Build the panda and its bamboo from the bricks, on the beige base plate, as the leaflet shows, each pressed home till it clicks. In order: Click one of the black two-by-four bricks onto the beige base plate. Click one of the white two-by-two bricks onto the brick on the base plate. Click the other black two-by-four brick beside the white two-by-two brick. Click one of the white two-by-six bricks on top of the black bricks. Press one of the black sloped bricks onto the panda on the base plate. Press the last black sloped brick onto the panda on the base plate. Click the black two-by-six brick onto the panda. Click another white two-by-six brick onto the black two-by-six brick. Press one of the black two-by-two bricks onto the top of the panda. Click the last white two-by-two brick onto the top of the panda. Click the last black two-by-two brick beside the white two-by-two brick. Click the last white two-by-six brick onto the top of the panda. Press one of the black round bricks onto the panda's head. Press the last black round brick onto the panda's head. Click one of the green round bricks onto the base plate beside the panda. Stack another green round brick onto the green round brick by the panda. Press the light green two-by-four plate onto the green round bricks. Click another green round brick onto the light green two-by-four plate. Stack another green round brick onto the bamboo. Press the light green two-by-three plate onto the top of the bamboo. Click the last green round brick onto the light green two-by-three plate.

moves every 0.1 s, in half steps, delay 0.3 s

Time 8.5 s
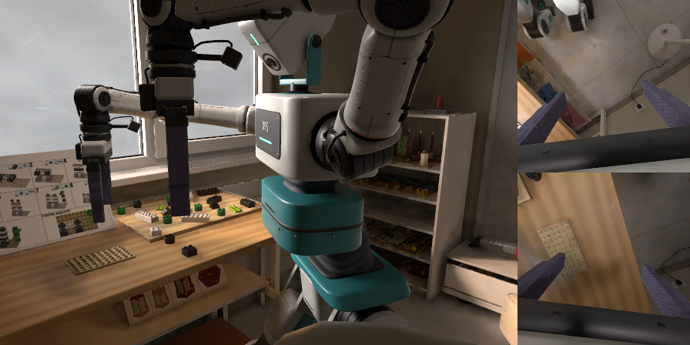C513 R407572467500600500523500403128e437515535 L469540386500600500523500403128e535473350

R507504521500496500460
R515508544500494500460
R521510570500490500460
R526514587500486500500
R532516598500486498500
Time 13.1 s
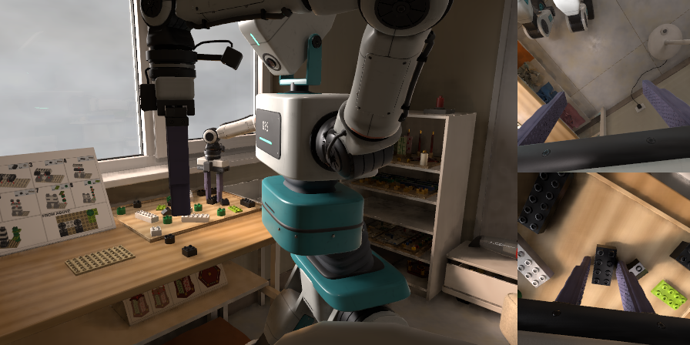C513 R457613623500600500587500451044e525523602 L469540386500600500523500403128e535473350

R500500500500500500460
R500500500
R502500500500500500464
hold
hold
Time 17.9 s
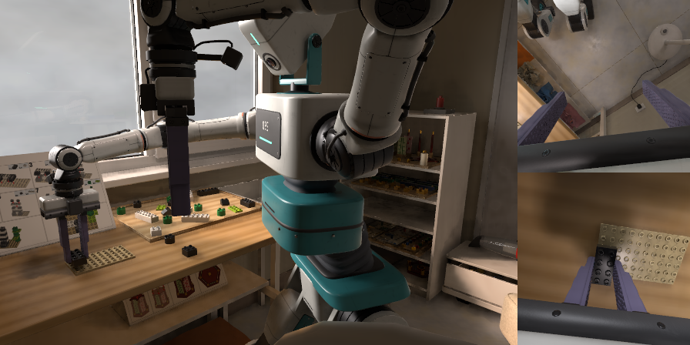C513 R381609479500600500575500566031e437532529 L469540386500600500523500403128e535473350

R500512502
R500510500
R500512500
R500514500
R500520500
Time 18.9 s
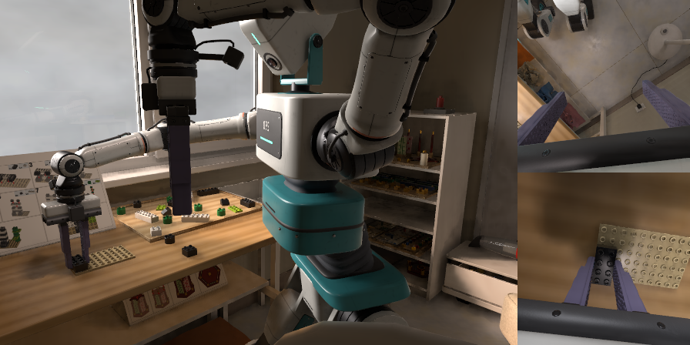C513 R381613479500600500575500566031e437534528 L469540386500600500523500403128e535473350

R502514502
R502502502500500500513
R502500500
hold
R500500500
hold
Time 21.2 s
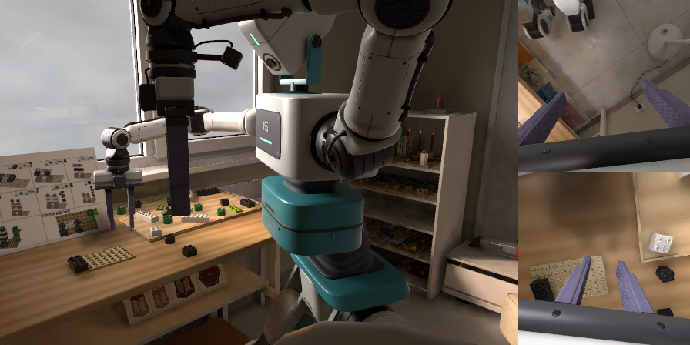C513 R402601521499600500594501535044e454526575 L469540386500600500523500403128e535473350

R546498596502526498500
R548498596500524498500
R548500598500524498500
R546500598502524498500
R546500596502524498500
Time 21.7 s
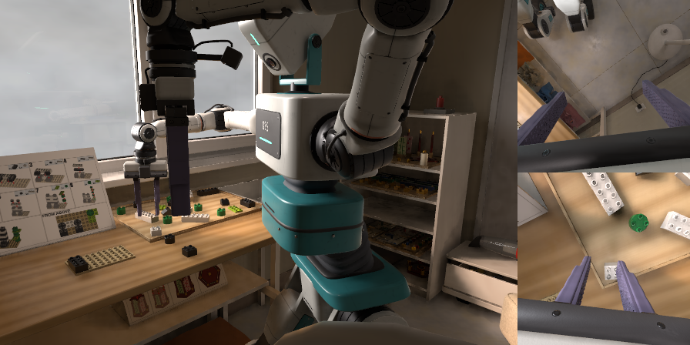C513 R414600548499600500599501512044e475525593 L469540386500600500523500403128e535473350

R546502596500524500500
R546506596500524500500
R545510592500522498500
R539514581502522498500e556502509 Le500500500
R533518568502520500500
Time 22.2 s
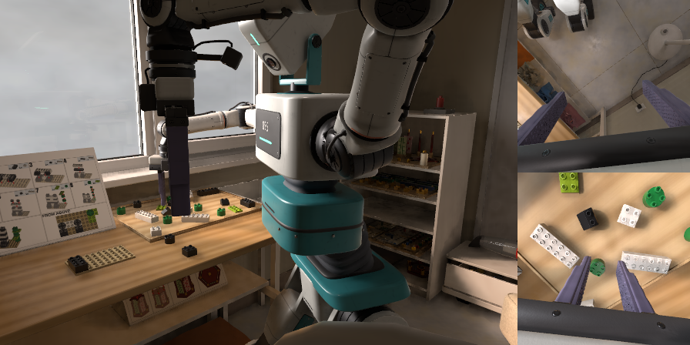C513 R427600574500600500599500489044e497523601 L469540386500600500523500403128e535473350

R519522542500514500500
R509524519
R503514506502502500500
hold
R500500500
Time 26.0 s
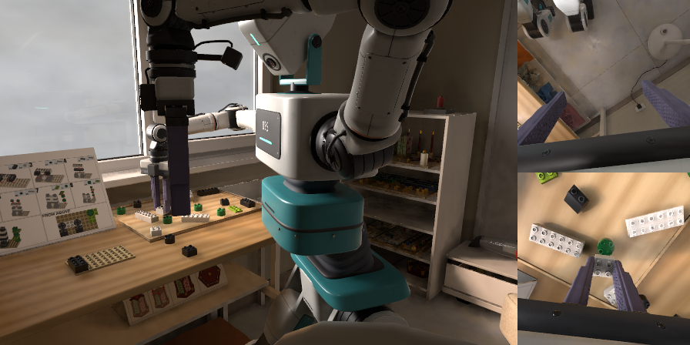C513 R416601552500600500589500455031e476525593 L469540386500600500523500403128e535473350

R452498400498516502500
R450498401498516502500
R450500401500516502500
R452502398500516502500e437500411
R452504398498516502500e445498407
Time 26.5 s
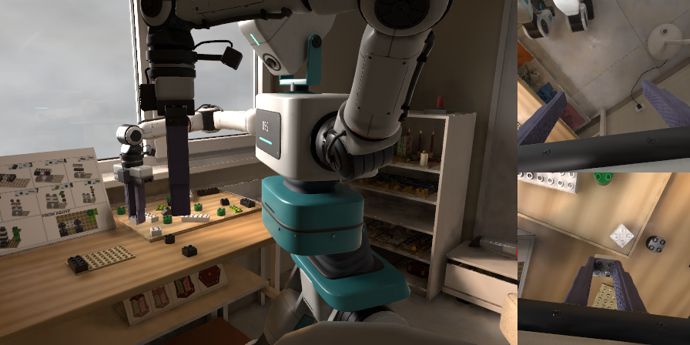C513 R403600525500600500581500441031e454526575 L469540386500600500523500403128e535473350

R450506401498516502500
R455514406498516502500
R464524427500512502500
R474532449500508502500
R486534476
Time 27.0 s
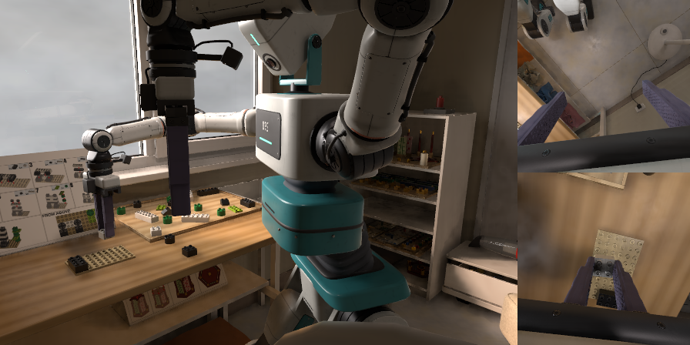C513 R390602498501600500570500429031e440527549 L469540386500600500523500403128e535473350

R497532494
R500520500
hold
hold
hold
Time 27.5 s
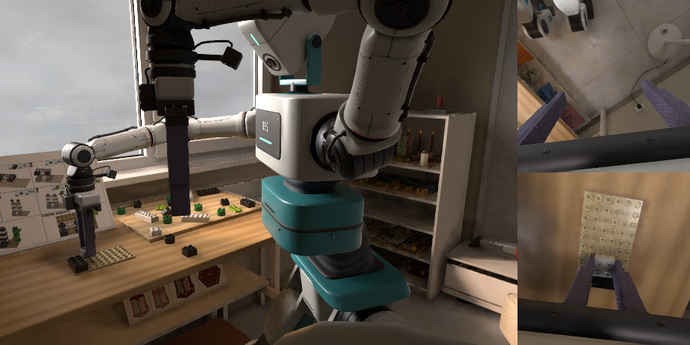C513 R385610488500600500567500425031e438531541 L469540386500600500523500403128e535473350

R498504500500502500500
R498508498500504500500
R498512498500504500500
R498514498
R500518500
R502522500
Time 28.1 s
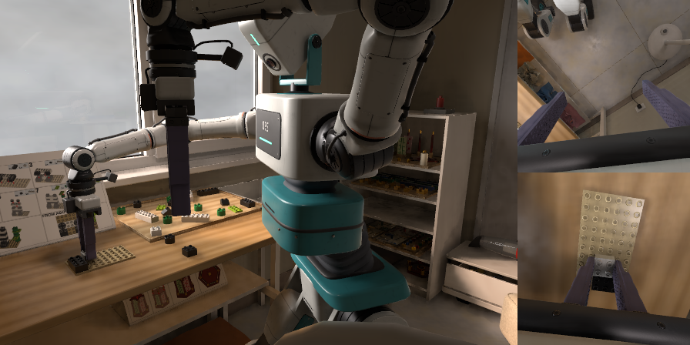C513 R385611488500600500565500424031e438532540 L469540386500600500523500403128e535473350

R502524500
hold
hold
R502510500
R502502500500500498510
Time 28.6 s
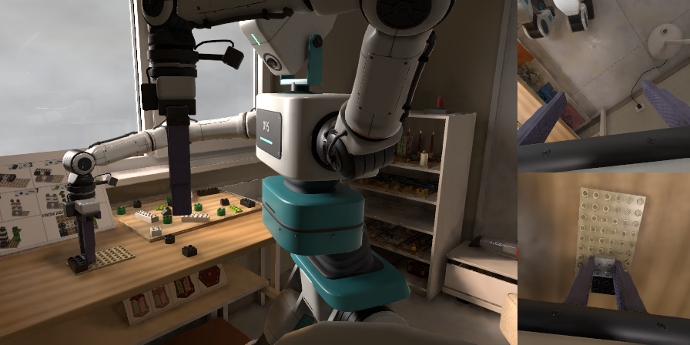C513 R385613488499600500565500424031e438533539 L469540386500600500523500403128e535473350

R502500500500500498509
hold
hold
hold
hold
hold
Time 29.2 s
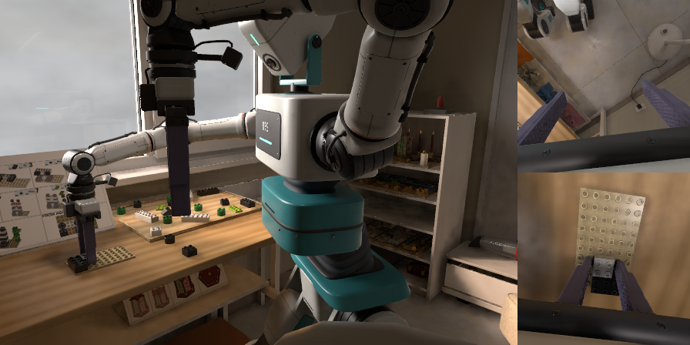C513 R385613488500600500565500424040e438533539 L469540386500600500523500403128e535473350

hold
R500482502
R503466506e500474512
R518464523e506476538
R538470547e517482568
R553476567500502500500e528486591
R565480579e538486599
R570486582500502498500e548490600
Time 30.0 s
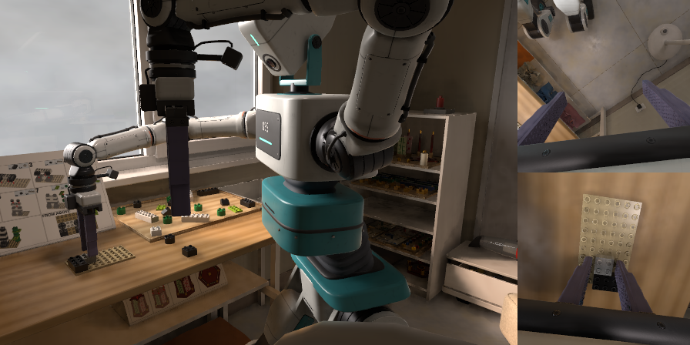C513 R388607491500600500565500424040e440529548 L469540386500600500523500403128e535472350

R570488584500502498536e555490595
R570490584500502498500
R570492586502502498500
R570494584502502498500
R570494584500502498500
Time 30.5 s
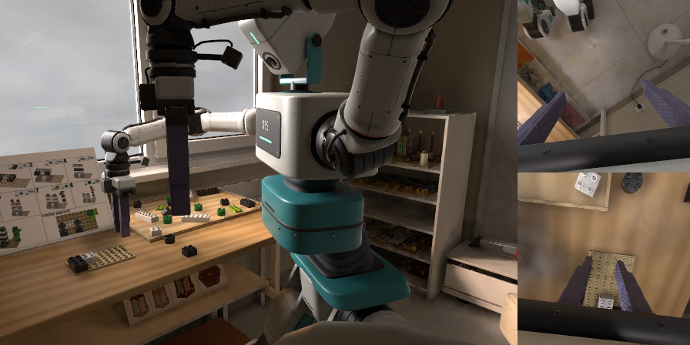C513 R405602513499600500563500423040e454526574 L469540386500600500523500403128e535472350

R570496586500502498500
R570496586
R570496584502502498500
R570496584502504498500
R568496584
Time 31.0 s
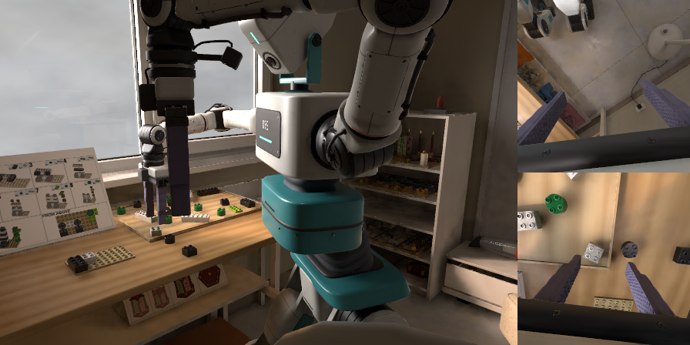C513 R424600536499600500562500422076e477525594 L469540386500600500523500403128e535472350

R568496584500502498500e610498527
R570498584500502498500e615502520
R570498584e615502510
R570498582500502498500e609498499
R570500584502504498500e608498491
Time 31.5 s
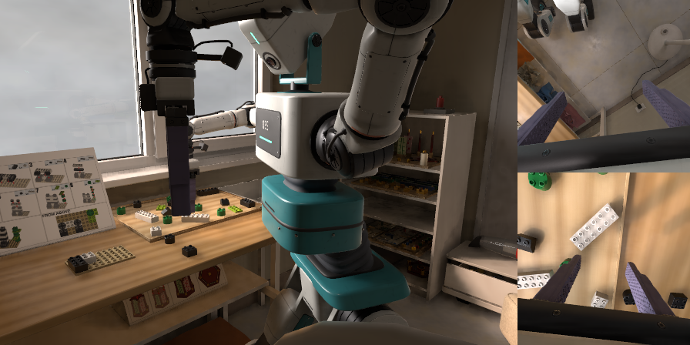C513 R443599559499600500560500420076e508523603 L469540386500600500523500403128e535473350

R570500584
R570500584
R568500584500502500500e591498472
R568502584500504500500
R568506582
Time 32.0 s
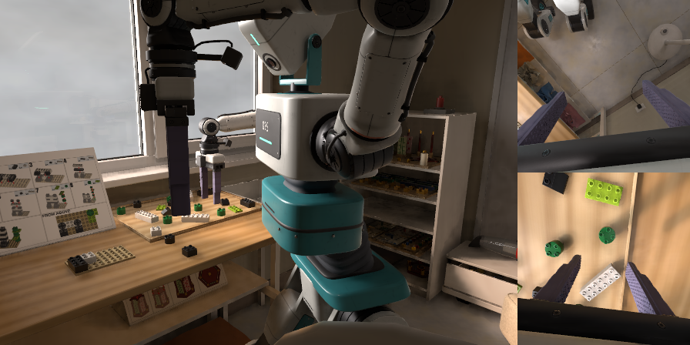C513 R462599582500600500559500419076e537522599 L469540386500600500523500403128e535473350

R567508580
R560512572502502500500e541502475
R548518559e531506481
R528522538e513508492
R515520518
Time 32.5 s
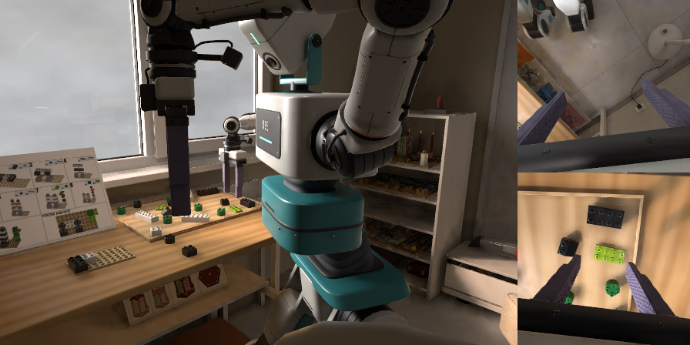C513 R481600604500600499557499418076e555522591 L469540386500600500523500403128e535473350

R505512505
R500504502
hold
R500500500
B499500500
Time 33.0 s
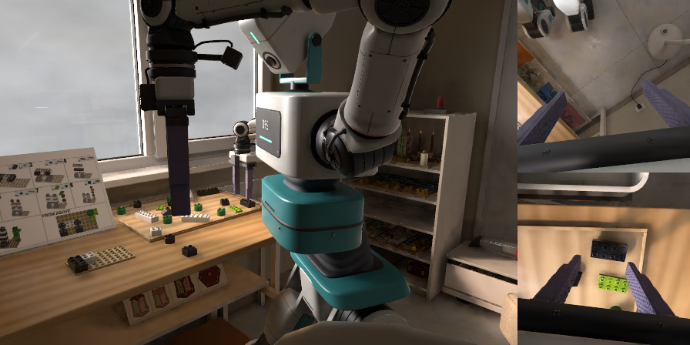C513 R487604611500600500557500418076e557523590 L469540386500600500523500403128e535472350

B493500500
B486500500
B485500500
B491500500
hold
hold
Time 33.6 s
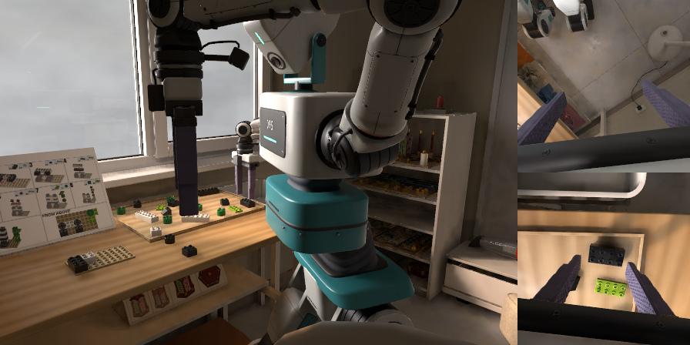C513 R491604612500600500557500418076e562523591 L474540387500600500523500403128e539472351

hold
hold
hold
R500502500
R500518500
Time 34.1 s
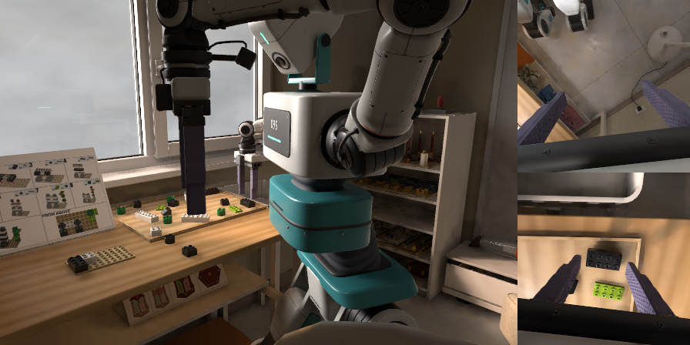C513 R492604612500600500557500418076e562523591 L474540387500600500523500403128e540472351

R500534500
R500536500
R500530500
R500518500
R500506500
hold
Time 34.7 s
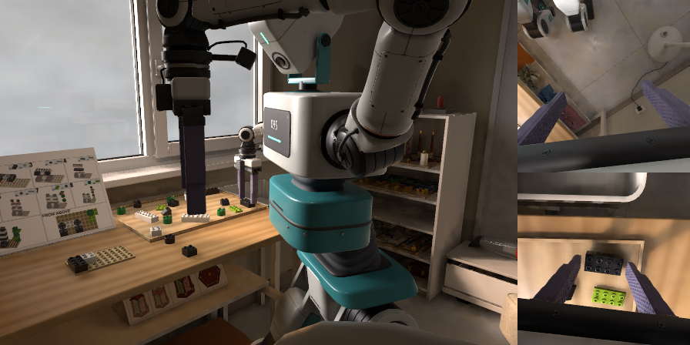C513 R492611612500600500557500418076e561524592 L474540387500600500523500403128e540472351

R500500500500500500460
R500500500500500500460
R500500500500500500460
hold
R500500500500500500490
R500500500500500500490
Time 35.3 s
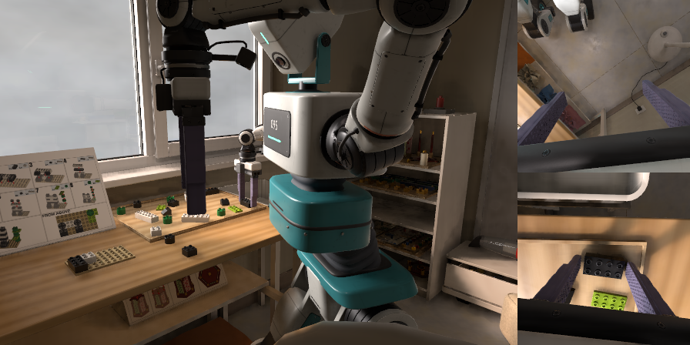C513 R492612612500600500557500418063e561524592 L474540387500600500523500403128e540472351

R500500500500500500490
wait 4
R500484498
R495468493e506496497
R480466473e493496505
R458472450500498500500e480498513
R442478430e461498524
R437482419500498500500e448500528
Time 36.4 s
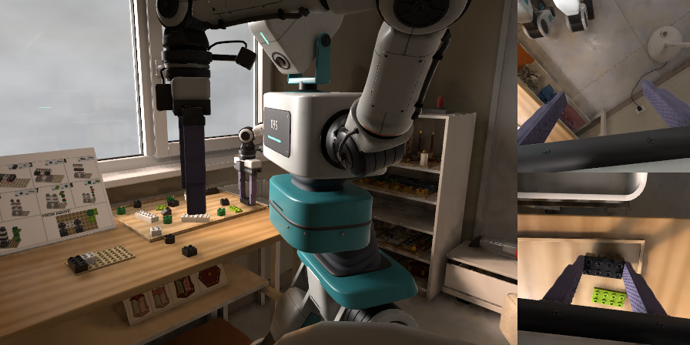C513 R491608611499600500557500418063e561524592 L474540387500600500523500403128e540472351

R434488415498496500500e438504530
R432490416e424506530
R432492416498498500500e414506530
R432494416500498500500e407506527
R432494416
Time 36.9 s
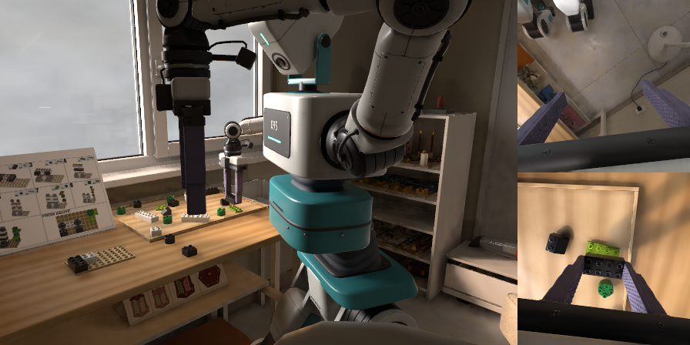C513 R474603591500600500559500419063e546524599 L474540387500600500523500403128e540472351

R432494416498496500500
R432496414
R432496414
R432496416500498502500
R432496416500496502500
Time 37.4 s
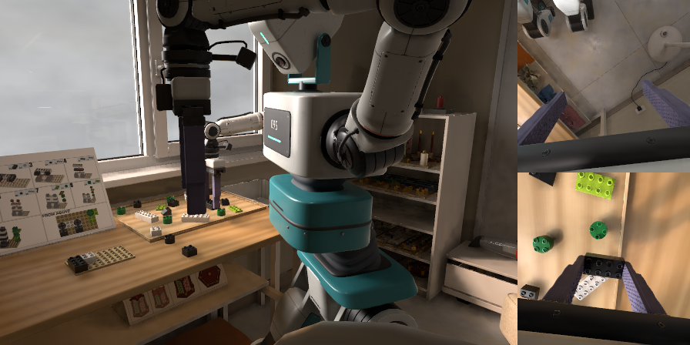C513 R456601568500600500561500420063e517524604 L474540387500600500523500403128e540472351

R432496416
R432498416498498500500
R432498416498498500500e397494451
R432498416e402492443
R432500414498496502500e411494437
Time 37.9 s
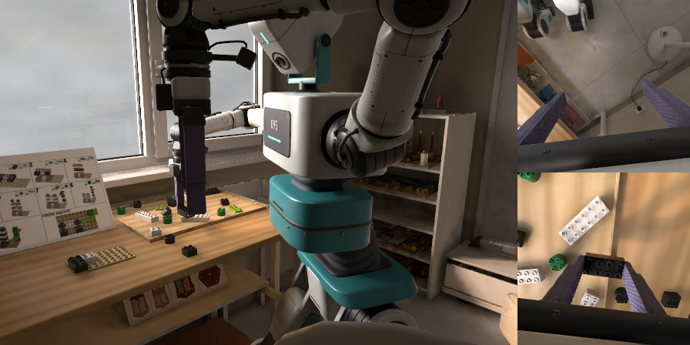C513 R437600544500600501562500422063e485524597 L474540387500600500523500403128e540472351

R432500416e420496430
R432500416e423500425
R432502416500498502500e431500420
R432504416500496502500
R432506416
